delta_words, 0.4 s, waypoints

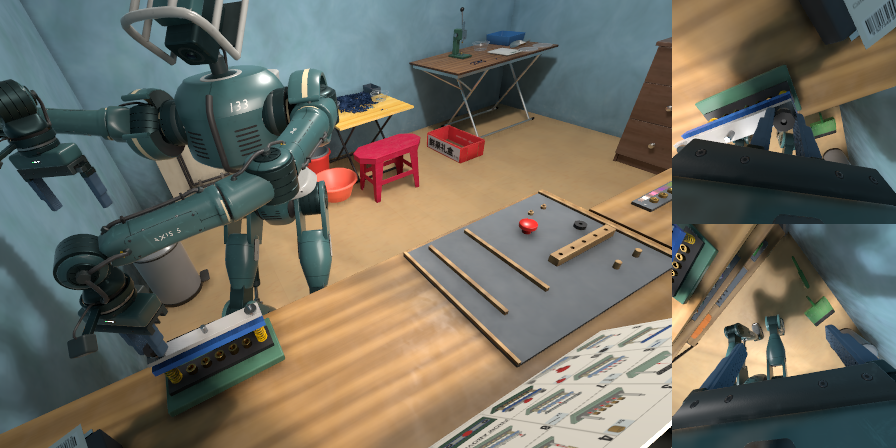R -581 313 578, 0 100 0, -100 0 8, 110. L -389 480 333, -1 100 0, -99 -1 15, 27. Base. Camera 623, -8 60 80, 99 13 0

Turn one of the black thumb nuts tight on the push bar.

R right 0 L right 1 away 2 tipnear 1 cw 53 tipright 1 close 9 B500500500
